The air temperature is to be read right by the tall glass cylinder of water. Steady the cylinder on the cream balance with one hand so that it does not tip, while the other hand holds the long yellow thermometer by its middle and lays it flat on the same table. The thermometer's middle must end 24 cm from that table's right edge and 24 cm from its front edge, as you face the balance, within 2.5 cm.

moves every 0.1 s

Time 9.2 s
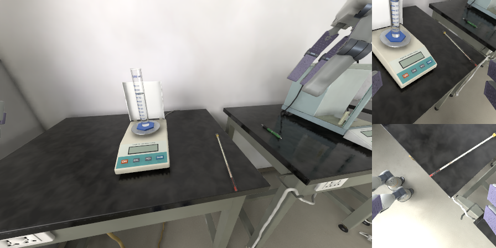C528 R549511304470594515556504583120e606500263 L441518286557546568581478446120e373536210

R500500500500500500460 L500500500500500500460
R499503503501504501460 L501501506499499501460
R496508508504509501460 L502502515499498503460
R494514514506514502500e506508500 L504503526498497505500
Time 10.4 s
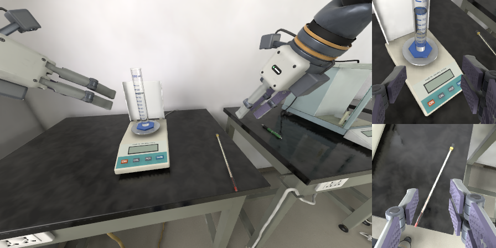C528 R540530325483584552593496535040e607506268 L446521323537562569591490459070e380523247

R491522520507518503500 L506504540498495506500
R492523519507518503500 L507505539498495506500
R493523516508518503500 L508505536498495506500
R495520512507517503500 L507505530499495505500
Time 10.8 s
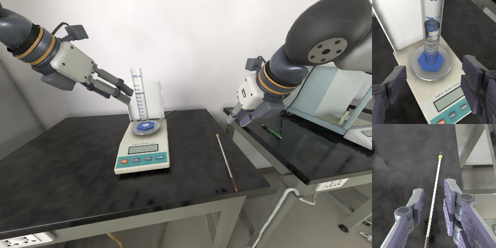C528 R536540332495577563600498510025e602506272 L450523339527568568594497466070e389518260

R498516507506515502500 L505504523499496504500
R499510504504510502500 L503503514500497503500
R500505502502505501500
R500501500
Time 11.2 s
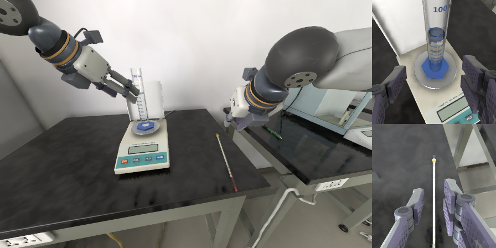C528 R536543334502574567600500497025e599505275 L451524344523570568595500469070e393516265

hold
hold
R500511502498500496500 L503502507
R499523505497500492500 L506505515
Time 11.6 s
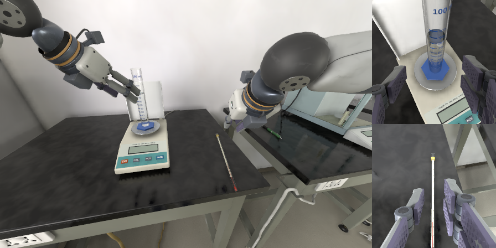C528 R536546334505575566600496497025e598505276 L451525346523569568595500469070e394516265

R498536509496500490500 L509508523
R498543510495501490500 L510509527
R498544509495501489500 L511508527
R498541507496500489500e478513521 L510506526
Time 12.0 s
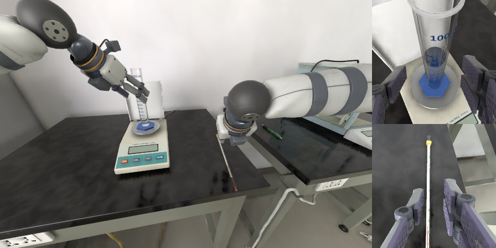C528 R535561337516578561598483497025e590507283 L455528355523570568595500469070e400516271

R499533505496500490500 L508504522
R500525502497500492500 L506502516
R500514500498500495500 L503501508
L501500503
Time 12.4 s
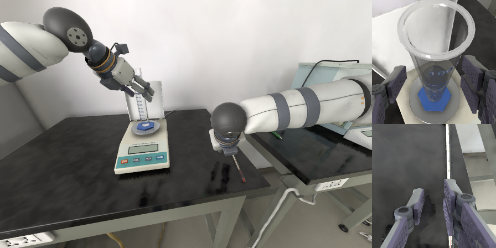C528 R535572339525578558596471498025e584511289 L457529362523570568595500469070e405517275

R500500500
hold
hold
R511498509500499500500 L500500500500500500460
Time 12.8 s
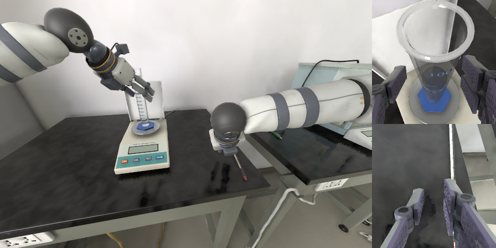C528 R535572339525578557596471498025e584511289 L458529362523569568595500469070e405517275

R522497518500497500500 L500500500500500500460
R527498522500497501500 L500500500500500500460
R524500519500497500500
R515500511
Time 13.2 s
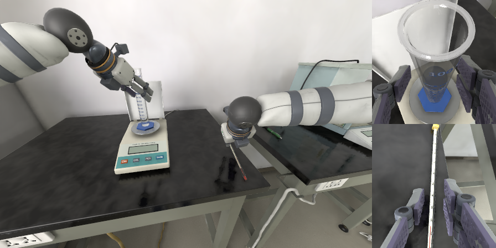C528 R545572347522578558596471502025e591513286 L457529362523569568595500469048e405517275

R506500504 L500500500500500500470
hold
hold
hold
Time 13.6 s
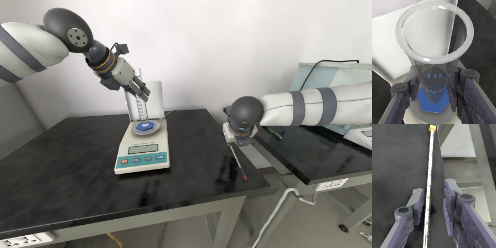C528 R546572348522578558596471502025e592513285 L457529362523569568595500469032e405517275

hold
R499506503500501500500
R499512506499502499500
R499515505498503499500
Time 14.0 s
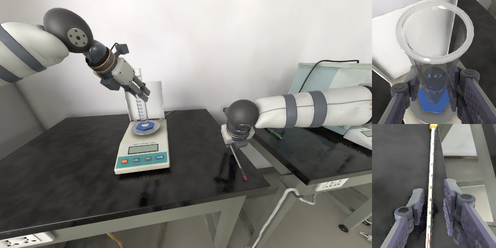C528 R546575349524579557595470500025e591514286 L457529362523569568595500469032e405517275

R500514503498503499500
R500512501498503498500
R500507501
R500504500499501499500
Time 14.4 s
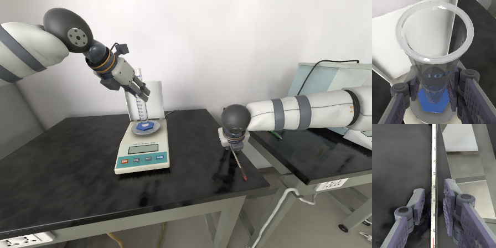C528 R546578350528579555595468498025e588516289 L457529362523569568595500469032e405517275

hold
hold
R501503500499500500483
hold
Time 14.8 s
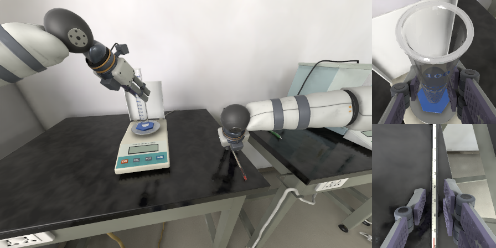C528 R545578350527580554595469498025e588516289 L457529362523569568595500469032e405517275

hold
hold
hold
R501501500
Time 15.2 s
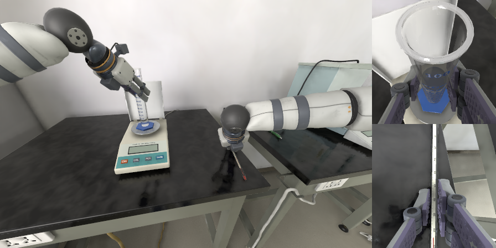C528 R545579350528580554595468498010e588516289 L457529362523569568595500469032e405517275

R501500500
R500495500
R500488500
R497479499
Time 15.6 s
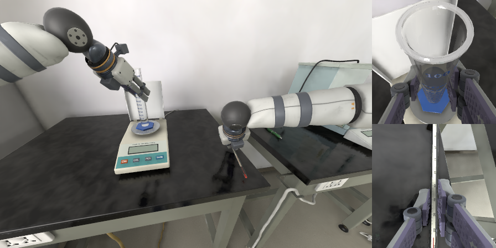C528 R545576350528580554595468498010e588515289 L457529362523569568595500469032e405517275

R495476499
R496484499
R499494500
hold
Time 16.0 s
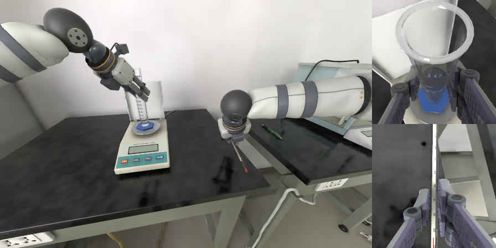C528 R544570349528580554595468498010e587512288 L457529362523569568595500469032e405517275

hold
hold
R489499502500499501500
R476496504500497503500
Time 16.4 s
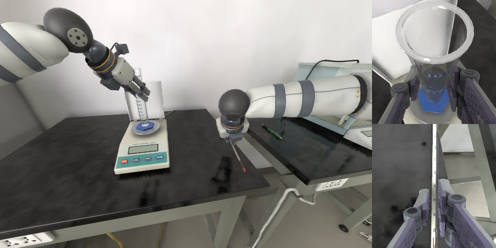C528 R541570350526580554595469499010e586512288 L457529362523569568595500469032e405517275

R462495505500495504500
R454495506500495504500
R449497507500494505500
R449499508500494505500
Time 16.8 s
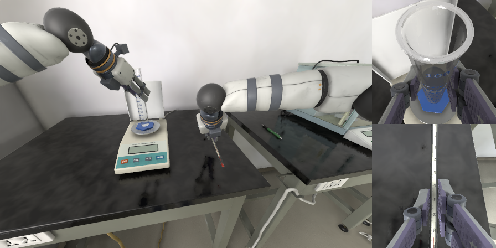C528 R522568353517582555597475506010e575511292 L457529362523569568595500469032e405517275

R450502507500494505500
R450504507500495505500
R452508507501494505500
R456511507501494505500
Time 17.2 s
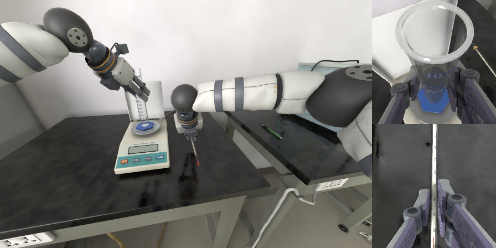C528 R502570356508583555597481514010e560513296 L457529362523569568595500469032e405517275

R466515505500495505500
R478516503500496504500
R489514502
R497512502
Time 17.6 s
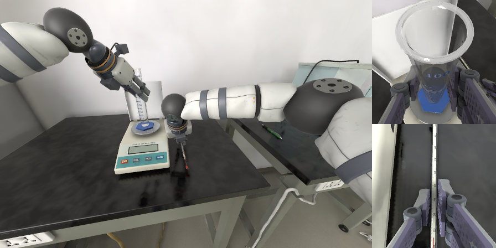C528 R493576357502583555597485518010e553518298 L457529362523569568595500469032e405517275

R500508502
R501505501
hold
R500501500
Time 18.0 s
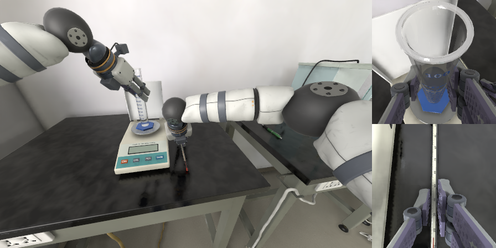C528 R494578357502583556597485518010e553519298 L457529362523569568595500469032e405517275

hold
hold
R500500500500500500515
hold
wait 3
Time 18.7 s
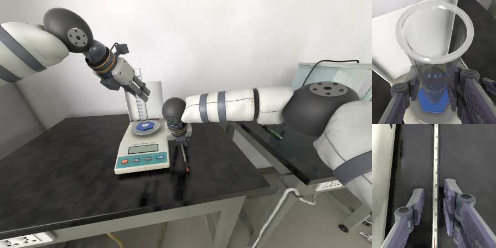C528 R494578357502583556597485518025e553519298 L457529362523569568595500469032e405517275

hold
R500496499
R501489497
R501479493
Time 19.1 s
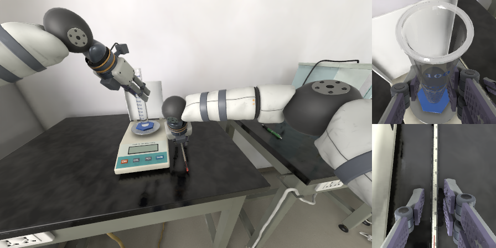C528 R494577357502583556597485518025e554518298 L457529362523569568595500469032e405517275

R502471488
R502474487
R502486493500500500500
hold
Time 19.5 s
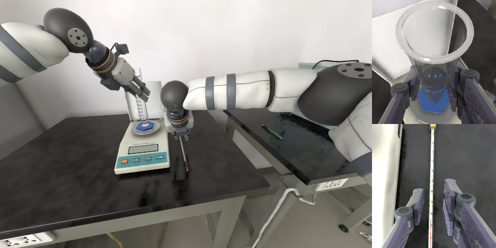C528 R494567353502583556597486518025e556512296 L457529362523569568595500469032e405517275

hold
R502492499501500501525e506501500 L500500500500500500538
R504484496502500502500e510496498 Le501503502
R507482493502500503500
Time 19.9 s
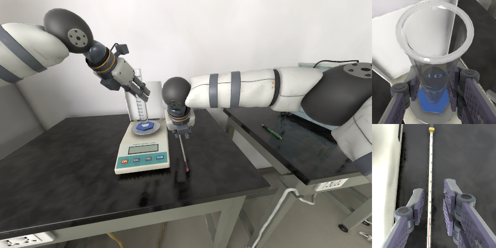C528 R495564352501582557597487518025e558512296 L457530363523569568595500469032e405517276

R510483491502500503500
R513484490502500503500
R514485489502500502500
R514486488502500502500
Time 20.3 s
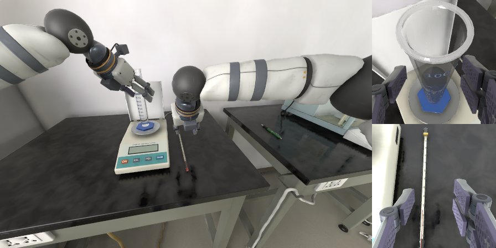C528 R500557348497580560598490518050e566508293 L457530363523569568595500469070e405518276

R514486488502500503500 L499500499
R513487489502500503500 L498498492
R512489490502500503500 L495496483
R509491492502500502500 L490494472
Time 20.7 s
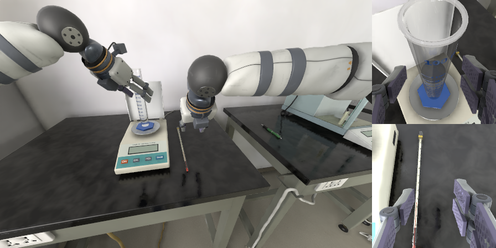C528 R505552343494578563598494518050e575506290 L457529360523569568595500469070e402518274

R506493494 L488493464
R503496497501501501500 L487493460
R501498499 L487493461
R500500500500500500500 L488494466
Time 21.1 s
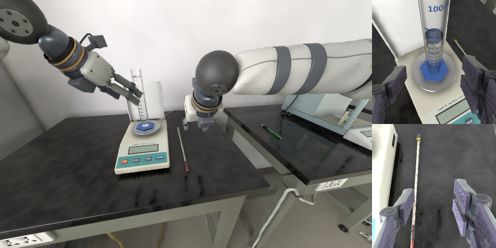C528 R507550341492576564598496517050e578505289 L451526344522569569595500469070e393517265

R500500500 L491495474
L495497485
hold
hold
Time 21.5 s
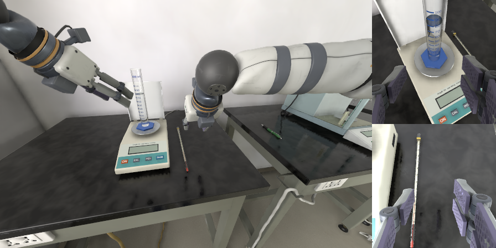C528 R507550341492576564598495518050e578505289 L449525336523569569595500469070e389517260

hold
hold
hold
L500500500
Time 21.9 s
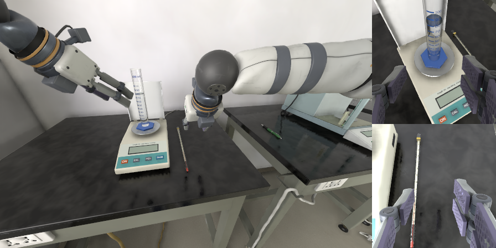C528 R507550341492576564598495518050e577505289 L449525336523569568595500469070e389517260

hold
hold
hold
hold
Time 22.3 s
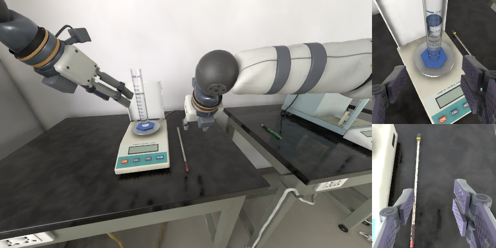C528 R507550341492576564598495518050e577505289 L449525336523569568595500469070e389517260

done
